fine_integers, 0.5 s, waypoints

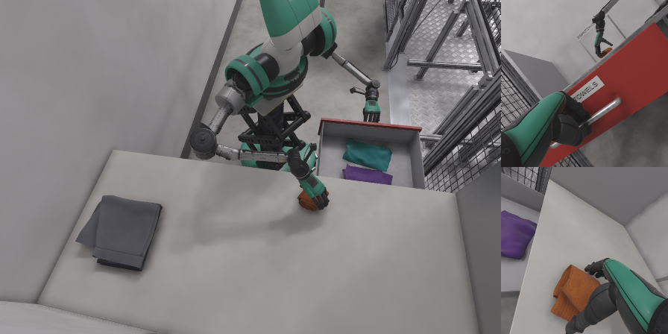R 489 -271 877, -1 0 -100, 100 9 -1, 96, tips 15 -12 123, 21 105 124, 4 106 125, -13 106 122, -28 104 102. L 395 281 721, 37 -52 -77, -44 63 -64, 0, tips 15 -39 124, 22 -52 125, 4 -50 125, -14 -54 122, -29 -54 110. Base. Camera 709 -722 1950, -40 29 -87, 68 72 -8
48909,-27126,87717,-21154,-23140,69,9600,1476,-1234,12288,2102,10527,12436,420,10628,12545,-1285,10648,12152,-2808,10420,10232,39455,28106,72147,-8263,26477,-9531,0,1518,-3923,12358,2237,-5175,12453,411,-5011,12483,-1385,-5360,12171,-2893,-5389,10959,0,0,0

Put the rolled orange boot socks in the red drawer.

48814,-27087,86516,-21156,-23150,55,9600,1473,-1250,12327,2097,10545,12430,426,10648,12543,-1280,10660,12149,-2800,10446,10237,39536,28286,72457,-8543,26525,-9446,14,1709,-7346,10548,1995,-3991,11874,433,-4854,12365,-1259,-5244,12129,-2655,-4642,10689,5,-3,12
